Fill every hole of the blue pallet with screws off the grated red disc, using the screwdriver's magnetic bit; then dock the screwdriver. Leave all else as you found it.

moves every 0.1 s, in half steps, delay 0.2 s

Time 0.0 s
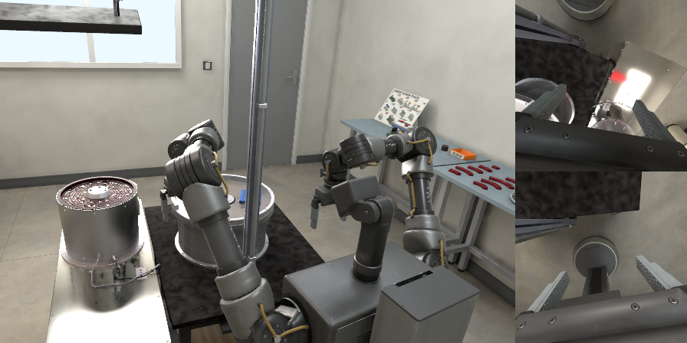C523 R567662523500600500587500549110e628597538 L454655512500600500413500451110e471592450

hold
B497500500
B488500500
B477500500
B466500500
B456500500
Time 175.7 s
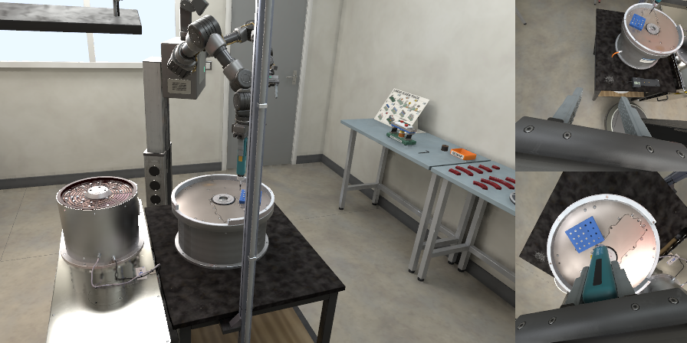C523 R492644626500600500470500405034e451531649 L525624800511577437402500483059e494542896

R401460481e424460505
R399466481e426464507
R399474481e432470508
R399482481e436476510
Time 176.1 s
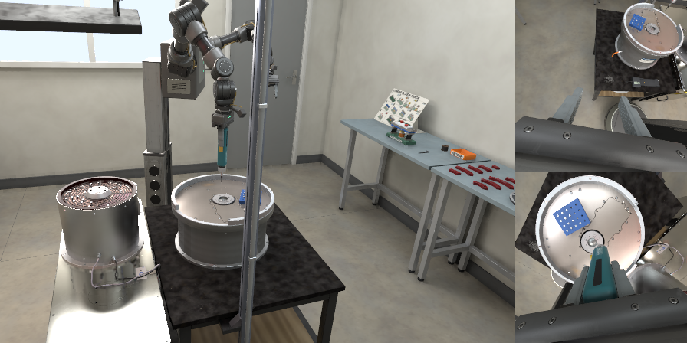C523 R471634622501600500470500405034e433521649 L525624800511577437401500483059e494542896

R397490481e440482510
R395494482e442486508
R395496484e446490508
R395498486e448490510
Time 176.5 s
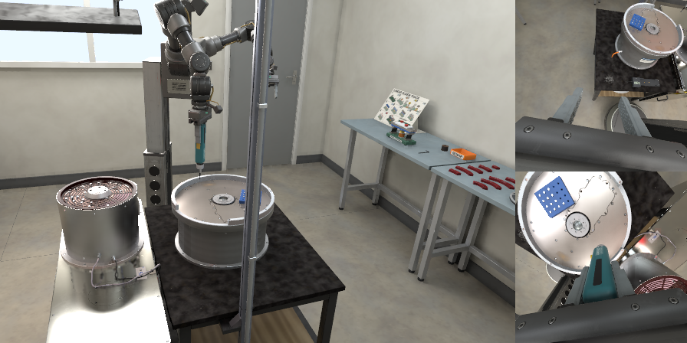C523 R449631618500600500470500405034e418515650 L525624800511577437401500483059e493542896

R398498487e452492512
R396496492e452492514
R396498498e452494514
R394496500e452494514
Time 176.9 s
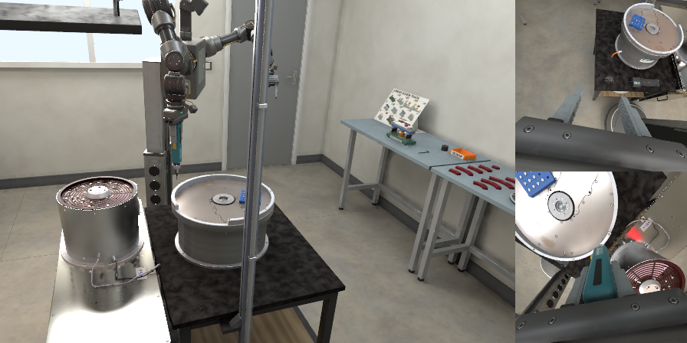C523 R426631614500600500470500405034e406513652 L525624800511577437401500483059e494542896

R394496502e454496514
R396498506e455498516
R396498508e455500518
R394496510e455500518
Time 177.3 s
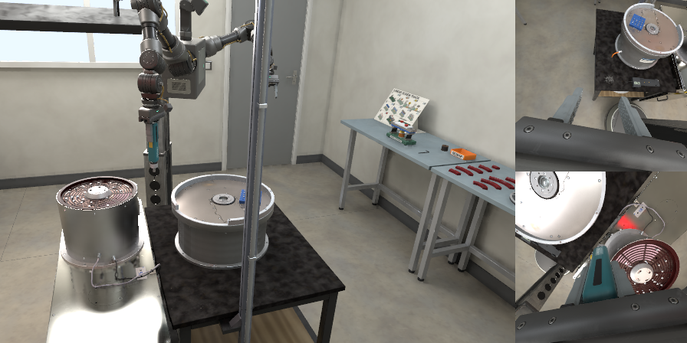C523 R403631614500600500470500405034e396512655 L525624800511577437402500483059e494542896

R394496512e455502516
R394498514e456504513
R394498512
R396496510
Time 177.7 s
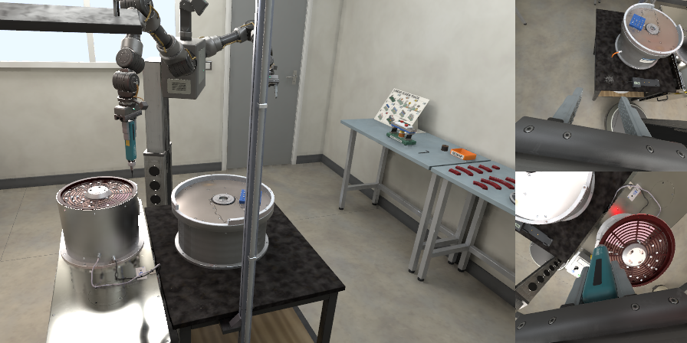C523 R381631616500600500470500405034e385512659 L525624800511577437402500483059e493542896

R396498510
R400500511
R420506509
R446514506
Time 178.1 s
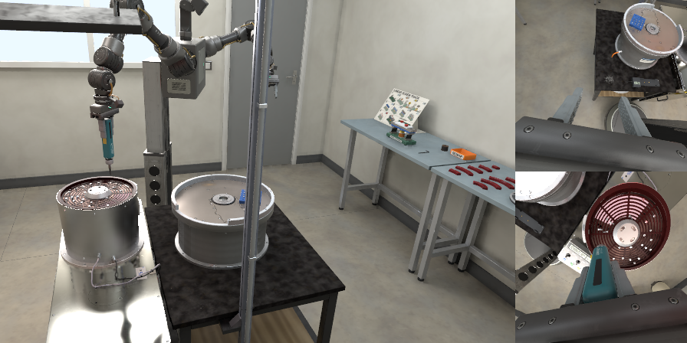C523 R358632617500600500470500405034e375514662 L525624800511577437402500483059e494542896

R472510503
R494502500
hold
hold
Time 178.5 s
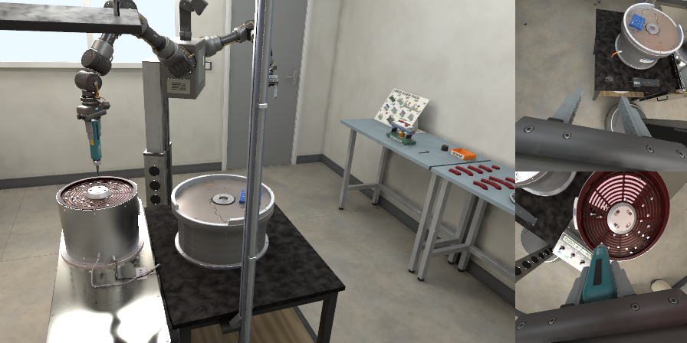C523 R348634618500600500470500405034e368518663 L524623800511577437402500483059e494542896

R500512502
R500526502
R500530500
R500526500
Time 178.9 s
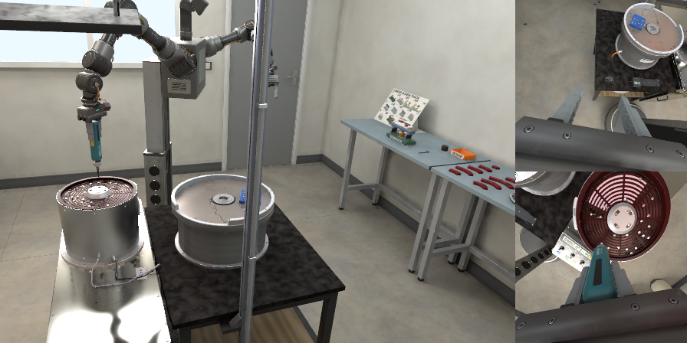C523 R348636618500600500470500405034e368519662 L525624800511577437402500483059e494542895

R500516500
R502508502
R500498502
R500488502
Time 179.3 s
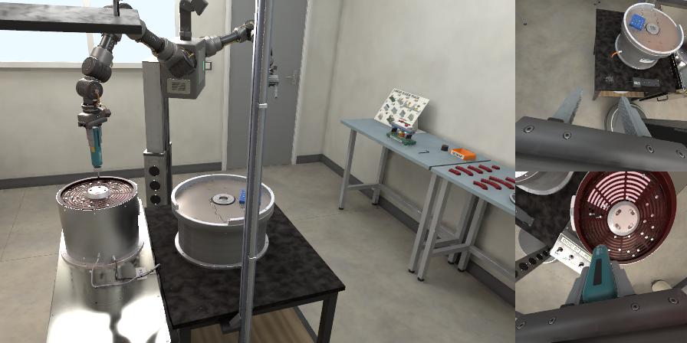C523 R348641618500600500470500405034e367523660 L525624799511577437402500483059e494542895

R500466500
R508450500
R540448499
R576458495
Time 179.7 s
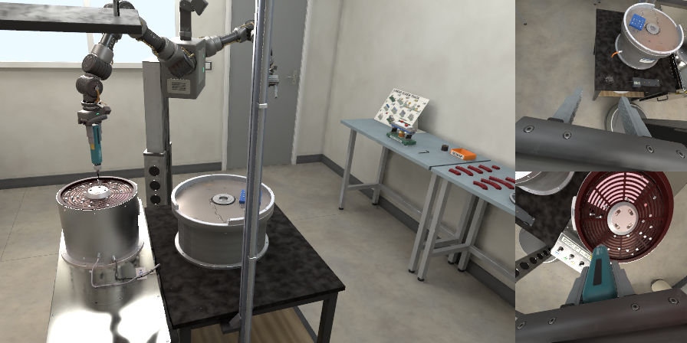C523 R348637618500600500470500405034e367521661 L525624800511577437402500483059e494542895

R600476493e556472492
R612492490
R612500488
R610498488
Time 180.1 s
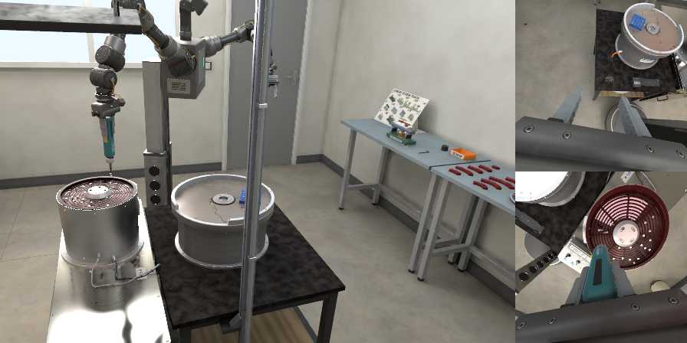C523 R365630617500600500470500405034e376513662 L525624800511577437402500483059e494542895

R610498490
R608498492
R608496492
R612498494
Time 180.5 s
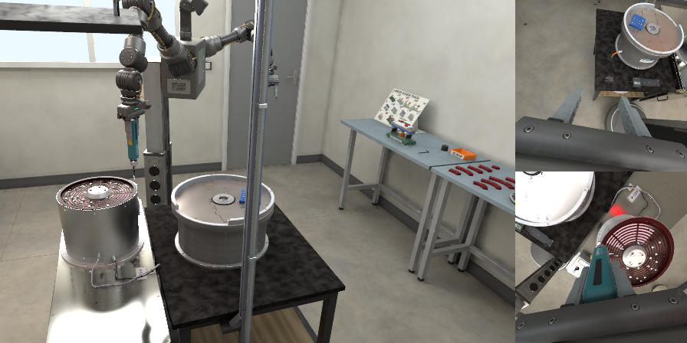C523 R389630614500600500470500405034e387511659 L525624799511577437402500483059e494542895

R612498496
R612498498e555504484
R608498502e558504486
R608498508e554506486
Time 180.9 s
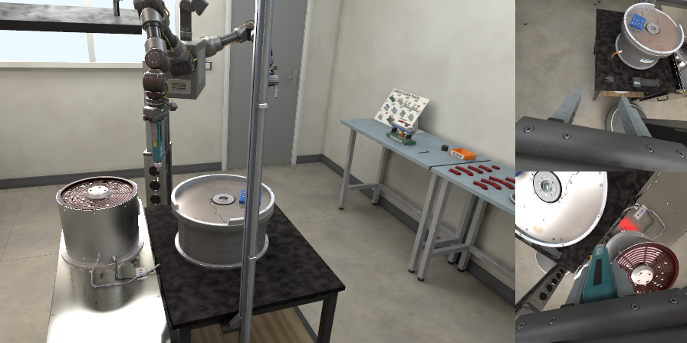C523 R413630614499600500470500405034e398511655 L525624800511577437402500483059e493542895

R608496512e552508488
R609496516e554508490
R609498520e556510492
R609498522e558512492
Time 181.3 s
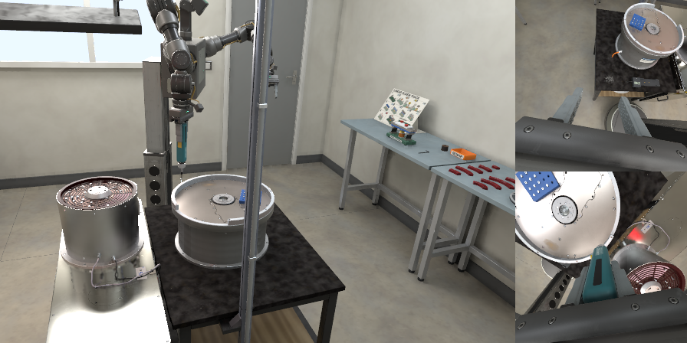C523 R437630615499600500470500405034e410512653 L525624800511577437402500483059e494542895

R607498524e560512494
R607500526e564514498
R607506526e568520498
R607510526e572524498
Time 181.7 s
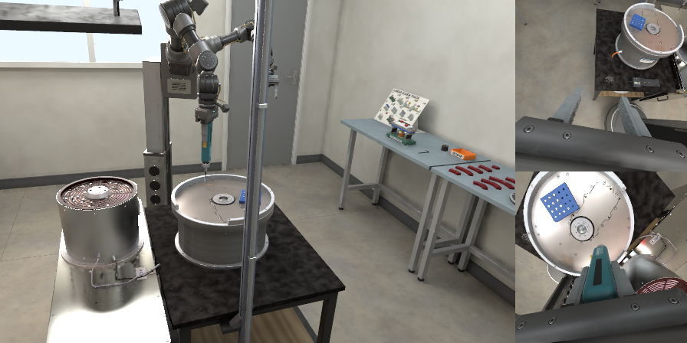C523 R461630620499600500470500405034e423515651 L525624800511577437402500483059e494542895

R605518524e576528499
R605526524e582534503
R601534525e582540507
R597536523e580542509
